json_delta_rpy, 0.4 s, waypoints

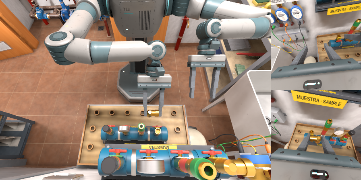R 669 91 222, 73 2 -69, 2 -100 0, 50. L 595 296 256, 79 2 -61, 3 -100 1, 76. Base. Camera 835 49 796, -43 -6 -90, -5 100 -4

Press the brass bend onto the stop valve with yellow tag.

{"right": {"position": {"x": 61.9, "y": 42.8, "z": 1.0}, "rotation": {"roll": 0.4, "pitch": -0.3, "yaw": 0.5}, "grip": 0.31}, "left": {"position": {"x": -0.1, "y": 0.0, "z": -0.1}, "rotation": {"roll": 0.1, "pitch": 0.0, "yaw": 0.0}}, "base": {"forward": 0.1, "left": 0.1, "turn_left": 0.0}}
